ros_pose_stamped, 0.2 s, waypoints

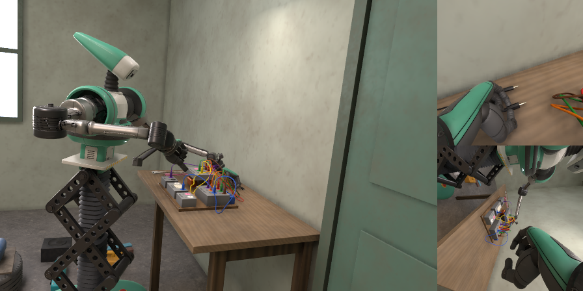R 437 -347 260, 61 40 -68, -46 88 11, 10, tips 17 30 106, 17 65 108, 6 43 74, -10 40 66, -21 39 60. L 597 365 -4, 19 -45 -87, -92 -39 0, 0, tips 18 -36 105, 19 -56 107, 6 -44 69, -10 -41 61, -21 -40 55. Base. Camera 629 -1524 545, -7 98 -16, 99 9 9
right_pose: {position: {x: 0.4367, y: -0.3474, z: 0.2604}, orientation: {x: -0.196, y: 0.895, z: 0.144, w: 0.375}}
right_gripper: {position: 0.0096}
right_thumb: {thumb_x: 0.0171, thumb_y: 0.0295, thumb_z: 0.1064}
right_index: {index_x: 0.0175, index_y: 0.0649, index_z: 0.1077}
right_middle: {middle_x: 0.0064, middle_y: 0.0434, middle_z: 0.0742}
right_ring: {ring_x: -0.0098, ring_y: 0.0404, ring_z: 0.0661}
right_little: {little_x: -0.0211, little_y: 0.0388, little_z: 0.0597}
left_pose: {position: {x: 0.5973, y: 0.3653, z: -0.0043}, orientation: {x: 0.807, y: -0.533, z: 0.213, w: 0.140}}
left_gripper: {position: 0.0000}
left_thumb: {thumb_x: 0.0179, thumb_y: -0.0360, thumb_z: 0.1052}
left_index: {index_x: 0.0187, index_y: -0.0561, index_z: 0.1069}
left_middle: {middle_x: 0.0064, middle_y: -0.0435, middle_z: 0.0694}
left_ring: {ring_x: -0.0096, ring_y: -0.0405, ring_z: 0.0612}
left_little: {little_x: -0.0209, little_y: -0.0403, little_z: 0.0553}
base: {forward: 0.0000, left: 0.0000, turn_left: 0.000}

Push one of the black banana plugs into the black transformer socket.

right_pose: {position: {x: 0.4372, y: -0.3473, z: 0.2602}, orientation: {x: -0.196, y: 0.895, z: 0.144, w: 0.374}}
right_gripper: {position: 0.0101}
right_thumb: {thumb_x: 0.0167, thumb_y: 0.0287, thumb_z: 0.1064}
right_index: {index_x: 0.0173, index_y: 0.0654, index_z: 0.1072}
right_middle: {middle_x: 0.0063, middle_y: 0.0437, middle_z: 0.0738}
right_ring: {ring_x: -0.0098, ring_y: 0.0407, ring_z: 0.0655}
right_little: {little_x: -0.0213, little_y: 0.0392, little_z: 0.0593}
left_pose: {position: {x: 0.5969, y: 0.3650, z: -0.0063}, orientation: {x: 0.807, y: -0.533, z: 0.212, w: 0.141}}
left_gripper: {position: 0.0005}
left_thumb: {thumb_x: 0.0211, thumb_y: -0.0587, thumb_z: 0.0901}
left_index: {index_x: 0.0237, index_y: -0.0344, index_z: 0.0907}
left_middle: {middle_x: 0.0064, middle_y: -0.0435, middle_z: 0.0664}
left_ring: {ring_x: -0.0096, ring_y: -0.0405, ring_z: 0.0582}
left_little: {little_x: -0.0209, little_y: -0.0403, little_z: 0.0533}
